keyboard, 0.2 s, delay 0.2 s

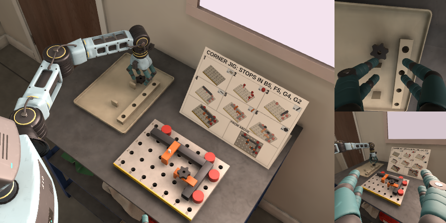R 12 871 279, 16 15 98, 99 2 -16, 112, tips 19 -66 131, 19 66 131, -19 66 131, -19 -66 131. L -101 1116 991, 0 100 -2, 85 -1 -53, 44, tips 18 30 131, 19 -30 131, -19 -30 131, -19 30 131. Base. Camera 1192, 0 81 59, 100 0 0

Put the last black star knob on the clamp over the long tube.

L> w1 q1
